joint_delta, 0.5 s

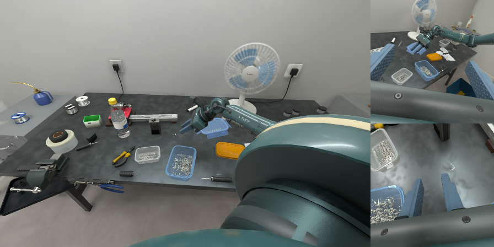R joints 2 58 -2 95 -95 56 -39, 493 -391 94, 56 43 -71, 61 -80 0, 28. L joints 42 21 -7 94 -69 88 -43, 473 97 371, -8 -99 -7, -99 7 7, 110. Torso joints 373. Camera 93 -56 561, 58 -50 -64, -66 -76 0

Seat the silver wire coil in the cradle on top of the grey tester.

R665404393308472510399500
